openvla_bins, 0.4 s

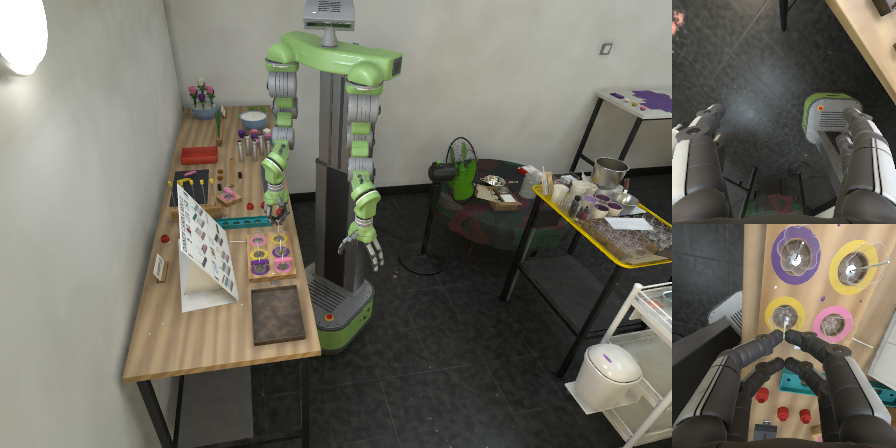R -238 -17 1748, -4 81 59, -92 20 -33, 0, tips 18 -7 147, 18 8 146, -18 7 146, -18 -7 146. L 86 116 1517, -3 81 58, -81 -37 46, 126, tips 18 74 147, 18 -74 147, -18 -74 147, -18 74 147. Base. Camera 1122, 4 -81 -58

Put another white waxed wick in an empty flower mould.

127 141 137 128 128 128 0 128 128 128 128 128 128 128 128 128 128 128 128 128 128 128 128 128 128 255 128 128 128 128 128 128 128 128 128 128 128 128 128 128 128
